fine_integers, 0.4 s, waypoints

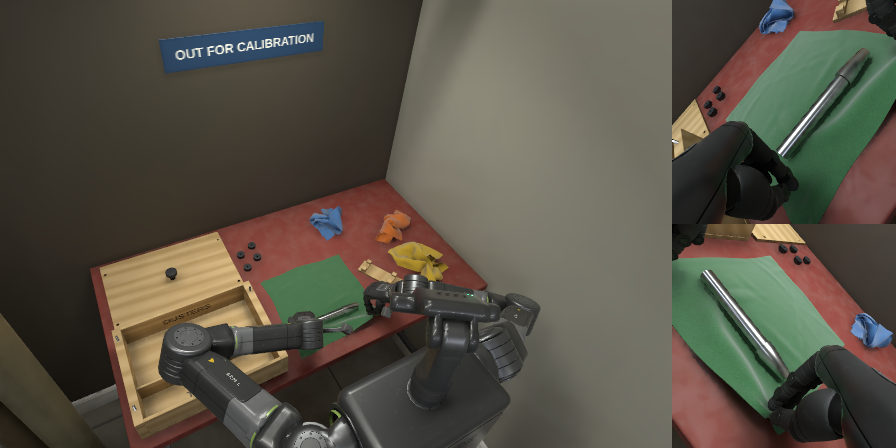R 389 -205 889, 0 0 -100, 94 33 0, 0, tips 13 40 125, 23 49 125, 6 51 125, -10 43 56, -22 42 51. L 394 22 890, 0 0 -100, -94 34 0, 0, tips 9 -46 122, 20 -46 124, 6 -43 74, -10 -41 66, -21 -39 59. Base. Camera -194 369 2026, 60 -40 -69, -49 -87 9
38929,-20486,88872,-18118,-25640,61,0,1312,3984,12500,2270,4891,12511,581,5100,12549,-994,4296,5597,-2162,4153,5102,39375,2234,88955,-18062,25702,29,0,871,-4589,12183,1978,-4583,12404,594,-4339,7408,-985,-4061,6577,-2108,-3933,5936,0,0,0

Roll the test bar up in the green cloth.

38928,-20483,88876,-18119,-25644,60,0,2055,8023,10251,1849,3156,11644,443,3223,11377,-1007,4324,5575,-2101,4089,5166,38378,2451,89483,-18003,25746,-25,489,1174,-2880,12384,1991,-6368,12737,596,-4343,7366,-986,-4061,6583,-2066,-3938,5962,3,0,0
